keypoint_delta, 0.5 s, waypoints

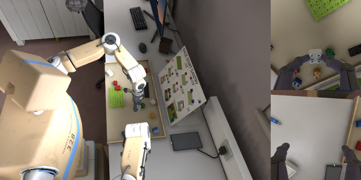R 20 958 300, 0 100 0, -12 0 99, 126, tips 0 -74 146, 0 74 147. L 9 1036 652, 0 100 0, 36 0 93, 25, tips 0 20 145, 0 -21 145. Base. Camera 1110, 0 80 60, 100 1 0

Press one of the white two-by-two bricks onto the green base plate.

R499499501501501499501501499 L395514547481500487515500509t500474487i500538480 B500500500
